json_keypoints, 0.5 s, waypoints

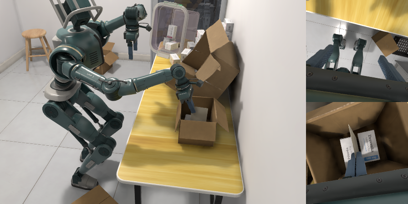R 690 -312 123, 42 -9 -91, -11 -99 5, 0. L 349 -46 279, 0 0 -100, 0 -100 0, 110. Camera 646 -1393 873, -11 83 -55, 99 14 1
{"right": {"points": [640.6, -301.1, 232.0, 691.5, -301.6, 122.9, 689.3, -321.8, 123.9]}, "left": {"points": [349.5, -45.7, 399.0, 349.6, -110.8, 279.1, 349.4, 19.2, 279.0]}}

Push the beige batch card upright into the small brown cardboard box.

{"right": {"points": [640.7, -300.2, 214.7, 691.8, -298.4, 105.4, 689.2, -322.8, 106.6]}, "left": {"points": [349.5, -45.5, 399.1, 349.6, -110.6, 279.2, 349.4, 19.4, 279.1]}}
